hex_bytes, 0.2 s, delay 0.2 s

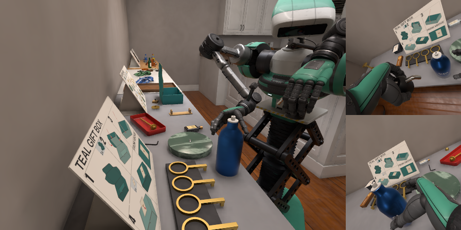R 218 319 657, -17 42 -89, -98 0 18, 96, tips 15 -12 123, 21 105 124, 4 107 125, -12 107 121, -28 105 102. L 344 177 507, 0 100 -1, 84 0 55, 39, tips 15 -20 124, 21 -73 125, 4 -74 125, -12 -68 122, -28 -69 109. Base. Camera 1256, 0 37 93, 100 -1 0

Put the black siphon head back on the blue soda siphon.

7FC80092D800800800000800800800800800800800800800800800800800800800A2772B819800800800C03800800800800800800800800800800800800800800800800800800
